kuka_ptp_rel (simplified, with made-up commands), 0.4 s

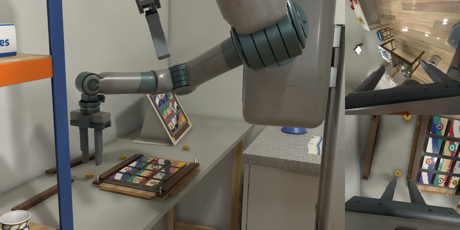R joints 58 32 -66 87 63 -94 -33, 646 -210 68, -1 0 -100, -99 15 1, 39. L joints 157 16 -134 132 150 -99 75, 273 261 519, -41 65 -64, -1 -70 -71, 128. Torso joints 875. Base. Camera 35 999 539, 26 -94 -23, -96 -27 1

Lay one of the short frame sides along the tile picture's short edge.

R: PTP_REL {A1 3.42, A2 -12.83, A3 -1.23, A4 -14.27, A5 -2.18, A6 0.96, A7 -0.89}
